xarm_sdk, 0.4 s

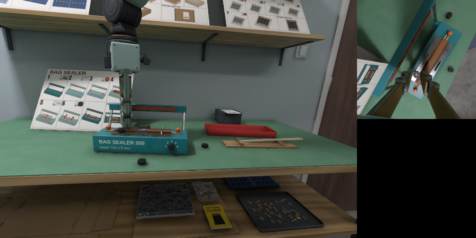R 642 -486 95, 0 0 -100, -26 97 0, 31. Base. Camera 540 101 237, -14 -96 -23, -99 13 4
arm.set_servo_cartesian([642.0, -486.3, 95.5, -179.7, 0.1, -164.9])
arm.set_gripper_position(149)
base.move(0.0, 0.0, 0.0)

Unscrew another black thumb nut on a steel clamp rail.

arm.set_servo_cartesian([642.0, -486.3, 95.4, -179.7, 0.1, -164.8])
arm.set_gripper_position(89)
base.move(-0.2, 0.0, 0.0)
